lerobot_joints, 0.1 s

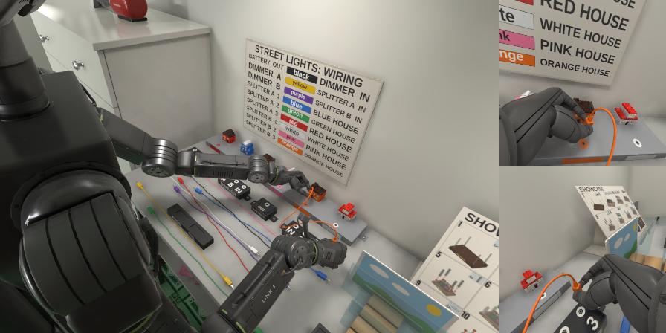R joints 4 12 -13 98 -20 -45 103, 586 -207 74, 68 42 -60, 53 -85 1, 1, tips 12 30 104, 13 50 105, 5 38 53, -9 36 47, -19 35 43. L joints 37 6 -43 59 14 -23 81, 671 -20 71, 30 -75 -60, -93 -36 -2, 1, tips 13 -30 104, 13 -50 105, 6 -38 53, -9 -36 47, -18 -35 43. Torso joints 751. Base. Camera 101 -437 701, 48 63 -62, 82 -57 5
{"right_j1.pos": 4.3, "right_j2.pos": 12.1, "right_j3.pos": -13.0, "right_j4.pos": 97.6, "right_j5.pos": -20.5, "right_j6.pos": -44.5, "right_j7.pos": 103.1, "right_grip.pos": 1, "right_thumb_x.pos": 12.4, "right_thumb_y.pos": 30.2, "right_thumb_z.pos": 104.1, "right_index_x.pos": 13.2, "right_index_y.pos": 50.1, "right_index_z.pos": 104.8, "right_middle_x.pos": 5.4, "right_middle_y.pos": 37.7, "right_middle_z.pos": 53.2, "right_ring_x.pos": -8.9, "right_ring_y.pos": 35.9, "right_ring_z.pos": 46.7, "right_little_x.pos": -18.6, "right_little_y.pos": 35.2, "right_little_z.pos": 43.0, "left_j1.pos": 36.8, "left_j2.pos": 6.0, "left_j3.pos": -42.7, "left_j4.pos": 58.7, "left_j5.pos": 14.0, "left_j6.pos": -23.5, "left_j7.pos": 80.8, "left_grip.pos": 2, "left_thumb_x.pos": 12.8, "left_thumb_y.pos": -29.7, "left_thumb_z.pos": 104.1, "left_index_x.pos": 13.2, "left_index_y.pos": -49.7, "left_index_z.pos": 104.9, "left_middle_x.pos": 5.5, "left_middle_y.pos": -37.9, "left_middle_z.pos": 53.1, "left_ring_x.pos": -8.8, "left_ring_y.pos": -35.8, "left_ring_z.pos": 46.6, "left_little_x.pos": -18.5, "left_little_y.pos": -35.0, "left_little_z.pos": 42.6, "t1.pos": 751.2, "forward.pos": 0.0, "left.pos": 0.0, "turn_left.pos": 0.0}

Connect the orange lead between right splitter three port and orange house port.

{"right_j1.pos": 4.3, "right_j2.pos": 12.0, "right_j3.pos": -13.4, "right_j4.pos": 97.4, "right_j5.pos": -21.5, "right_j6.pos": -45.2, "right_j7.pos": 105.6, "right_grip.pos": 0, "right_thumb_x.pos": 14.1, "right_thumb_y.pos": 39.6, "right_thumb_z.pos": 100.9, "right_index_x.pos": 14.9, "right_index_y.pos": 40.4, "right_index_z.pos": 101.5, "right_middle_x.pos": 5.4, "right_middle_y.pos": 37.7, "right_middle_z.pos": 53.1, "right_ring_x.pos": -9.0, "right_ring_y.pos": 36.0, "right_ring_z.pos": 46.4, "right_little_x.pos": -18.2, "right_little_y.pos": 34.7, "right_little_z.pos": 43.0, "left_j1.pos": 37.4, "left_j2.pos": 6.5, "left_j3.pos": -43.5, "left_j4.pos": 58.1, "left_j5.pos": 16.7, "left_j6.pos": -23.1, "left_j7.pos": 80.4, "left_grip.pos": 0, "left_thumb_x.pos": 13.8, "left_thumb_y.pos": -39.3, "left_thumb_z.pos": 101.1, "left_index_x.pos": 15.1, "left_index_y.pos": -41.4, "left_index_z.pos": 102.3, "left_middle_x.pos": 5.5, "left_middle_y.pos": -37.9, "left_middle_z.pos": 53.0, "left_ring_x.pos": -9.0, "left_ring_y.pos": -36.0, "left_ring_z.pos": 46.4, "left_little_x.pos": -18.2, "left_little_y.pos": -35.0, "left_little_z.pos": 42.6, "t1.pos": 751.2, "forward.pos": -0.2, "left.pos": 0.1, "turn_left.pos": 0.0}
